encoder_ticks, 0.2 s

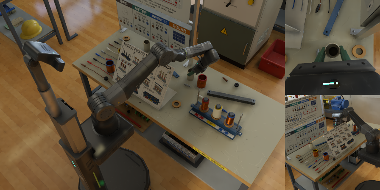R joints 15 73 30 29 93 61, 729 -122 68, -11 54 -84, 98 20 0, 46. Torso joints 528. Base. Camera -407 -827 1437, 44 46 -77, 68 -73 -5
2216,2884,2385,2382,3102,2739,46,528,0,0,2048

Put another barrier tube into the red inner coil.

2216,2878,2386,2382,3107,2742,34,528,0,0,2048
